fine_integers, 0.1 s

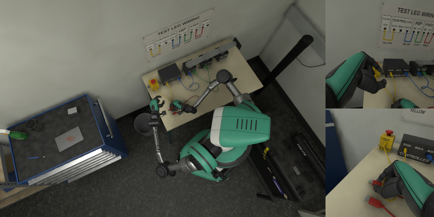R 478 59 15, 24 46 -86, 96 -23 14, 0, tips 18 36 124, 16 58 125, 6 43 72, -10 40 64, -21 40 57. L 531 102 203, 14 -76 -63, -95 8 -31, 13, tips 15 -27 124, 15 -67 125, 6 -43 74, -10 -40 66, -22 -39 60. Base. Camera 61 390 1620, 28 -16 -95, -66 -75 -6
47791,5852,1529,-21963,-18022,-7201,0,1762,3577,12419,1579,5796,12538,636,4334,7177,-960,4026,6403,-2112,3962,5738,53120,10181,20275,15730,-19776,10547,1270,1513,-2735,12381,1500,-6661,12547,646,-4349,7376,-1001,-4003,6591,-2158,-3888,5979,0,0,0

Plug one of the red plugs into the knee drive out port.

47380,6099,1796,-22001,-18030,-7175,0,1842,5994,11389,2068,3429,11391,636,4332,6890,-960,4026,6116,-2093,3953,5637,53183,10169,20256,15734,-19776,10539,1265,1461,-2732,12382,1483,-6626,12538,640,-4361,7398,-1004,-4006,6605,-2138,-3889,5981,1,1,0
